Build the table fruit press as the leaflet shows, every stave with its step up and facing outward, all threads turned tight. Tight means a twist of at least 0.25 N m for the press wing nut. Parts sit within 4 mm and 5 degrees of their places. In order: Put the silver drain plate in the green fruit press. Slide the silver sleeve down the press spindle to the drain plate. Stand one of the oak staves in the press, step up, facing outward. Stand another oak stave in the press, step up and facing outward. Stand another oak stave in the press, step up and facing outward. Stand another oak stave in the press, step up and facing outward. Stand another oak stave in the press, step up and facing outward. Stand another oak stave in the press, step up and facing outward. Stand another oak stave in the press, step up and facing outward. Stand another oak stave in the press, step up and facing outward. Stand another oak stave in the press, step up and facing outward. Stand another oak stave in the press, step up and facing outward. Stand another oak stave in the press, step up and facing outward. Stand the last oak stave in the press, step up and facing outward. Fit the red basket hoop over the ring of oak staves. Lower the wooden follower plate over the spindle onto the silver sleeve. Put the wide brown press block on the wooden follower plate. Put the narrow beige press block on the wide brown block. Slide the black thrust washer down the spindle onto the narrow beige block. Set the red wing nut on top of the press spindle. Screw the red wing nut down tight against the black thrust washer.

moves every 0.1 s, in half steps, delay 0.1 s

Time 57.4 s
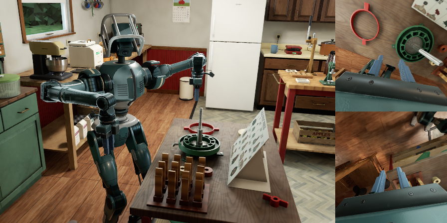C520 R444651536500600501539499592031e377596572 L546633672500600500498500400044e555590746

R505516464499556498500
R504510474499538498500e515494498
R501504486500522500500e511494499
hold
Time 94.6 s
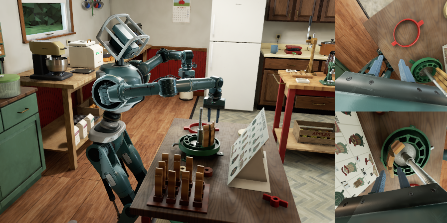C520 R564651631499600501403499524032e503592586 L534633722500600500559500419044e497590786

R461498393500540500500
R457504386500544500500
R457508386502544500500e438492418
R457508386502544500500e436496426
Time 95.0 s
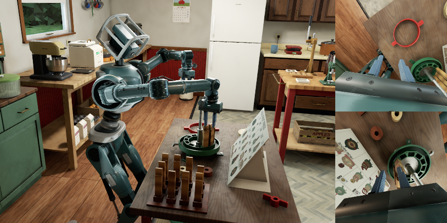C520 R556650608500600501414500551032e493590567 L534633722500600500559500419044e497590786

R457508384500544502500
R457510384500544502500
R458510386500544500500
R457510386500546500500
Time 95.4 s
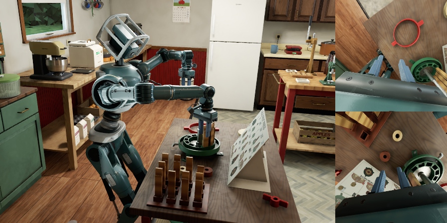C520 R547652583500600501436499577032e478590552 L534633722500600500559500419044e497590787

R457510386500544502500
R459510384498544501500e440512466
R457510384498544500500e443508471
R457510384500544500500
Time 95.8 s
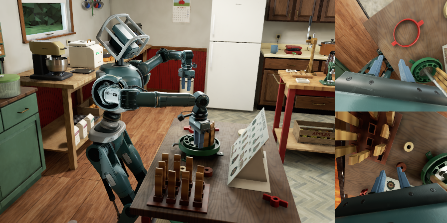C520 R538654558500600501465500594032e464594542 L534633722500600500559500419044e497590787

R457510384500544502500
R458510386500544502500
R461510393500542500500
R467508411498534500500
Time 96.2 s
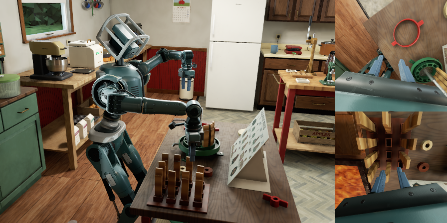C520 R529656533500600501499499600032e453597538 L534633722500600500559500419044e497590787

R476504438498524500500
R486502466498514500500
R495500486
hold
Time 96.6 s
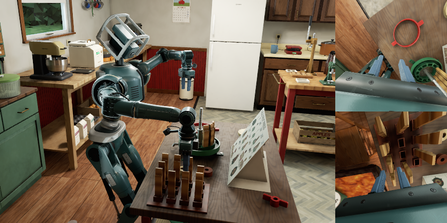C520 R523657518500600500518500598032e449599536 L534633722500600500559500419044e497590787

hold
hold
hold
R500506500500500502500
R500512500
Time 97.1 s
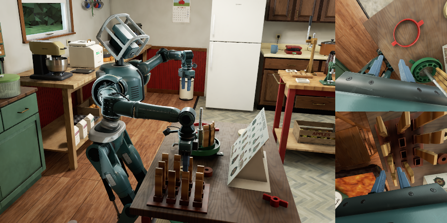C520 R523657518500600499518501598032e449599536 L534633722500600500559500419044e497590787

R500522502501500502500
R500530502
R500532500
R500530500
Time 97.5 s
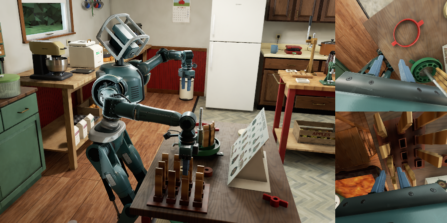C520 R523663518499600500518500598032e450600536 L534633722500600500559500419044e497590786

R500522500
R500512500500500500468
R500504500
hold
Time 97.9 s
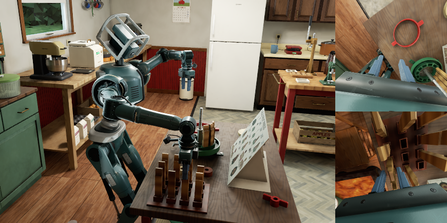C520 R523667518499600500518500598026e451601536 L534633722500600500559500419044e497590786

hold
R500500500
hold
R500498500
R500486500e504488501
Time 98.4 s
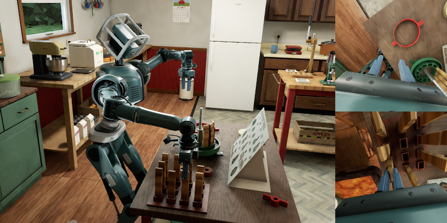C520 R523667518499600500518500598011e451601536 L534633722500600500559500419044e497590786

R502470500
R502444507500498500500
R504422516500494502500
R509410531500486502500
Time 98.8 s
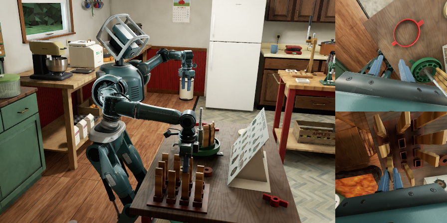C520 R523658519499600500517500598011e450599537 L534633722500600500559500419044e497590786

R514408549500478502500
R519408563500472502500
R523408572501468504500
R522414576501466504500e530454522
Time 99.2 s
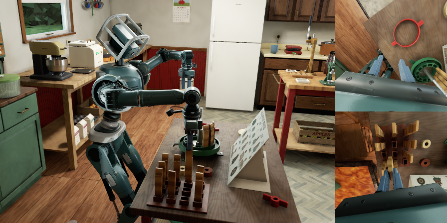C520 R527637530497600499500501600011e453592538 L534633722500600500559500419044e497590786

R523420580501464504500e533456525
R525438589499460504500e537466526
R531458599499456504500e542472529
R533474605499454504500e547474533
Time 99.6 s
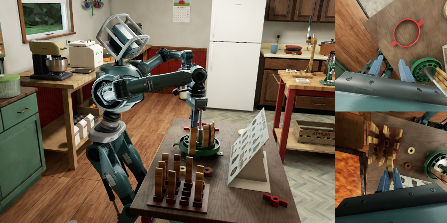C520 R532622549495600498471501596011e460584543 L534633722500600500559500419044e497590786

R534482610499452504500
R534488610497450503500
R536488610497450503500
R536486612497450503500
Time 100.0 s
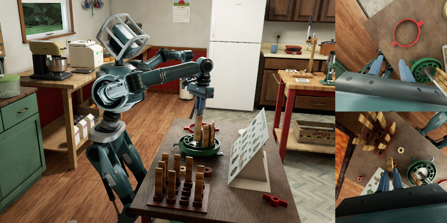C520 R539618573493600494438500578011e471578551 L534633722500600500559500419044e497590786

R536486612497448503500
R536486610498450501500e555480569
R536486610496450501500e553480577
R536486610496450501500e552484581
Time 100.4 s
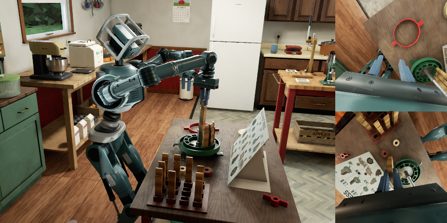C520 R547615597494599489413500549011e484575565 L534633722500600500559500419044e497590786

R538488613496450501500
R538490611496450501500
R538494611494448500500
R536498610494450499500
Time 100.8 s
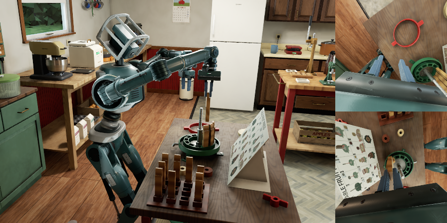C520 R555613622497599484401499512011e495572584 L534633722500600500559500419044e497590786

R536504610496450499500
R534522595496456499500
R528544577496464499500
R519574548499478498500
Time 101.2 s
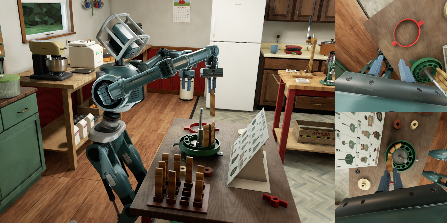C520 R563617644503598481403499477011e502575606 L534633722500600500559500419044e497590786

R510600525499488498500
R505610512500494500500
R504602507500496500500
R501578504
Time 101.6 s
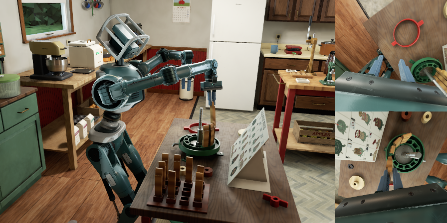C520 R565638650506598481405499468011e506584609 L534633722500600500559500419044e497590786

R499550504500498500500
R500524502
hold
hold
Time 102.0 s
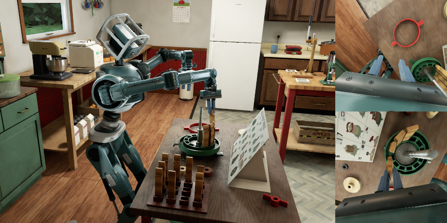C520 R565647651506598481406500467011e507590608 L534633722500600500559500419044e497590786

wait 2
R499502496
R496506493
R492512490500500502500
R492516490
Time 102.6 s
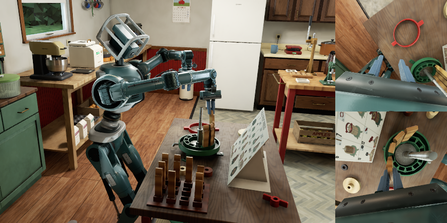C520 R564648650506598481406500467011e507590607 L534633722500600500559500419044e497590787

R496516493501500502500
R497514497
R498510501
R500506502
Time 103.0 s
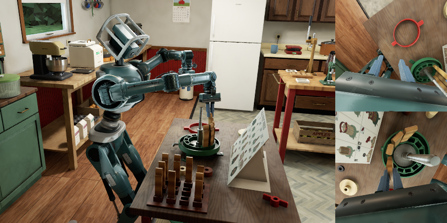C520 R563651648505598482406498467011e507591605 L534633722500600500559500419044e497590786

R500504500504500501500
R501504494509500504500
R503504486513500505500
R506506485517500506500
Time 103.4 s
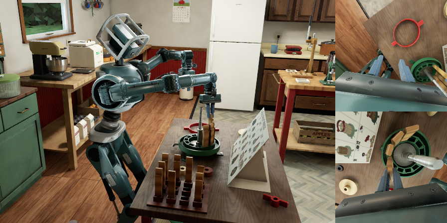C520 R563652647503599486405498467011e507592603 L534633722500600500559500419044e497590786

R506506483517500506500
R504508484515500506500
R503512486512500503500
R502516490508500502500e500504490
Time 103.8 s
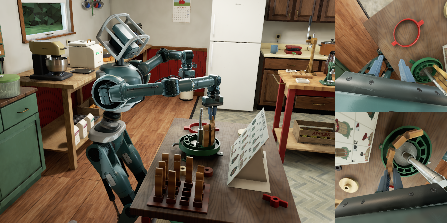C520 R565654644499600498405498467011e507595597 L534633722500600500559500419044e497590786

R501518494
R501518496
R500516498
R500510500
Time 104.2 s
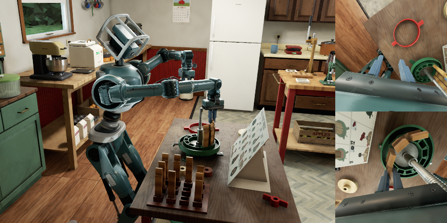C520 R565658643499600500406499467011e507596595 L534633722500600500559500419044e497590786

R500506500
hold
hold
R500500500
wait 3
R500500500500500500521
hold
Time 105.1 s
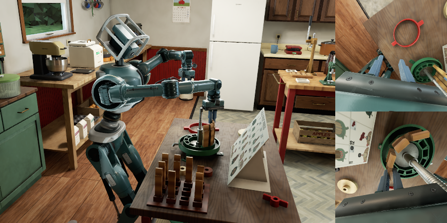C520 R565658643499600500406499467011e507597595 L534633722500600500559500419044e497590786

hold
hold
hold
hold
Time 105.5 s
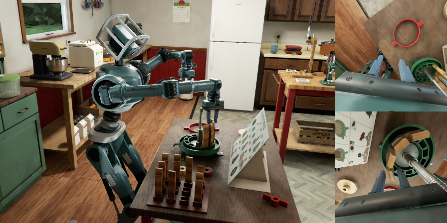C520 R565658643499600500406499467032e507597595 L534633722500600500559500419044e497590786

R500498500
R500492500
R499480498500502500500
R498466491500504500500
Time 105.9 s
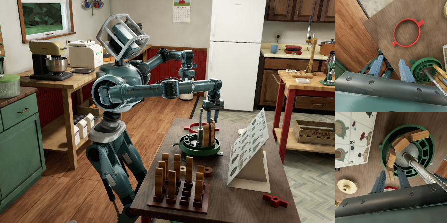C520 R565658643499600500406499467032e507597595 L534633722500600500559500419044e497590786

R494460474500512500500
R487468445500526500500
R481482419502538500500
R478494400502546500500
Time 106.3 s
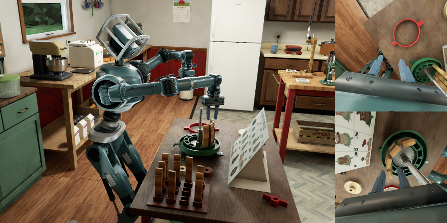C520 R564650637499600500403499477032e505592590 L534633723500600500559500419044e497590786

R474500388500552500500
R473504384500554500500
R473506386500554500500
R473508384500554500500e448500429
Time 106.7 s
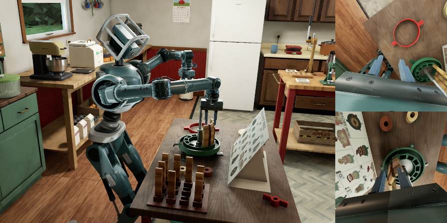C520 R558650613499600501401499515032e496591571 L534633722500600500559500419044e497590786

R473510386502554500500e448498437
R475510386502554500500
R475510386500554502500
R473508386500554502500
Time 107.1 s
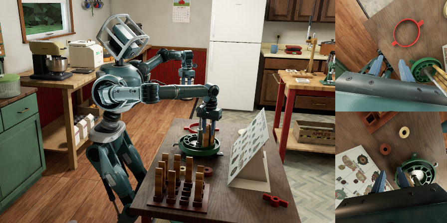C520 R553652588500600501416499554032e484591556 L534633722500600500559500419044e497590786

R473508386500554500500
R475510385498554500500
R475510385498552500500
R473510384500552500500e463506476
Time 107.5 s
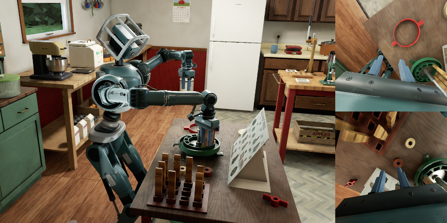C520 R547654563500600501445499583032e473594547 L534633722500600500559500419044e497590786

R473510386500554500500
R475508386500554500500
R475508386500554500500
R476508391498550500500
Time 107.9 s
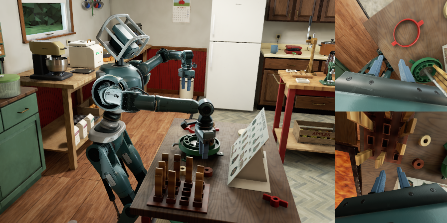C520 R541656537500600501483499598032e466596543 L534633722500600500559500419044e497590786

R478508406498544500500
R484506432498532500500
R491502461498518500500
R496500483500508502500
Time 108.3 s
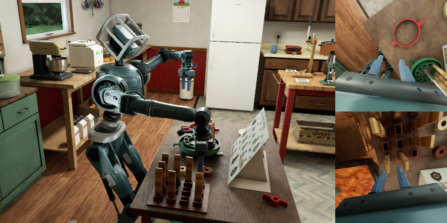C520 R537657518500600500515499599032e465599542 L534633722500600500559500419044e497590786

hold
hold
hold
hold
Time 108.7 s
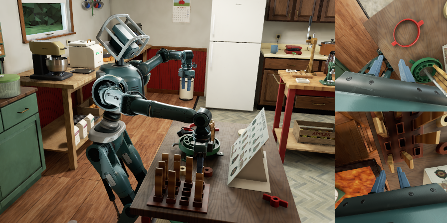C520 R536657515500600500519500598032e466599542 L534633722500600500559500419044e497590786

R500506500
R500512502
R500522502
R500530502
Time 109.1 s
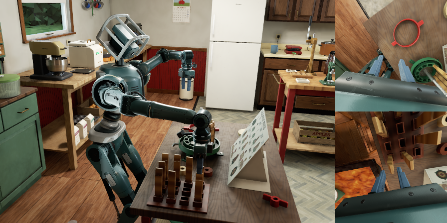C520 R536659516500600500519500598032e466599542 L534633722500600500559500419044e497590786

R500534502500498500500
R500530502
R500522500
R500514500500500500468
